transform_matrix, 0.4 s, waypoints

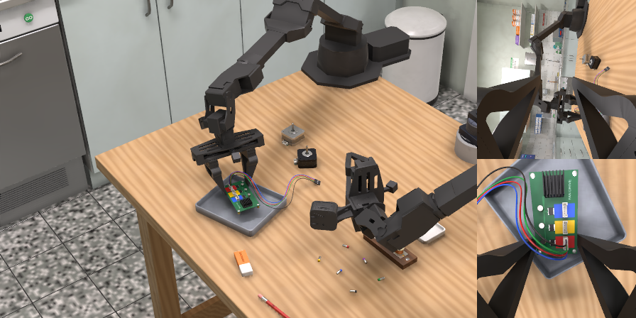R 544 -123 857, 0 21 -98, 100 -5 -2, 49. L 392 77 983, -23 -97 1, -3 0 -100, 40. Camera 1062 1082 1907, -32 -73 -60, -90 44 -5
right matrix: 0.056 0.998 -0.004 0.544 0.976 -0.054 0.212 -0.123 0.211 -0.015 -0.977 0.857; gripper: 0.049
left matrix: -0.972 -0.034 -0.232 0.392 0.232 0.002 -0.973 0.077 0.033 -0.999 0.006 0.983; gripper: 0.040

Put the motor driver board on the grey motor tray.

right matrix: 0.048 0.999 0.001 0.545 0.977 -0.047 0.208 -0.122 0.208 -0.009 -0.978 0.837; gripper: 0.039
left matrix: -0.973 -0.021 -0.229 0.393 0.229 0.000 -0.974 0.077 0.020 -1.000 0.005 0.982
